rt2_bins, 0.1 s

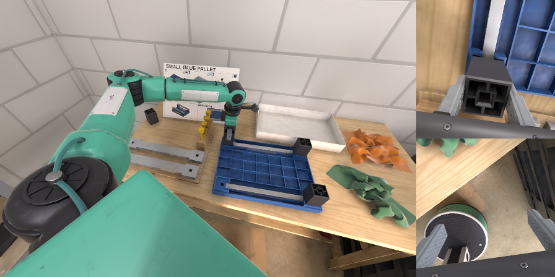R 549 -371 1045, 0 0 -100, 0 -100 0, 110. L 602 320 894, 0 0 -100, -88 -47 0, 49. Base. Head 39 46. Camera 111 51 1424, 54 44 -72, 63 -78 0

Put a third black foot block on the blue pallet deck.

0 128 128 128 128 128 128 0 128 128 125 128 128 128 164 128 128 128 128 128
